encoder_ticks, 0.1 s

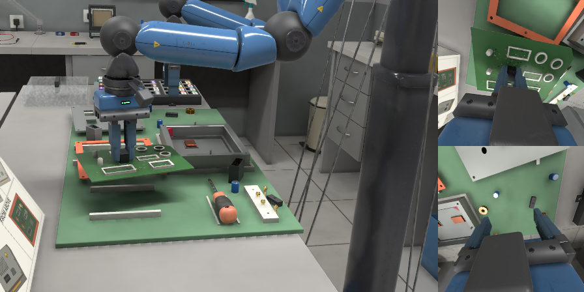R joints 4 3 106 0 -109 -4, 446 -240 978, 0 0 -100, 0 -100 0, 94. L joints 2 28 68 0 -96 -78, 600 233 963, 0 0 -100, -97 -24 0, 17. Torso joints 832. Base. Camera 637 1238 1342, -21 -92 -34, -98 20 5
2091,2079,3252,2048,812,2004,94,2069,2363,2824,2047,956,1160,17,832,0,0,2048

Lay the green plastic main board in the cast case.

2091,2079,3253,2048,812,2004,94,2027,2297,2928,2048,918,1340,0,832,0,0,2048
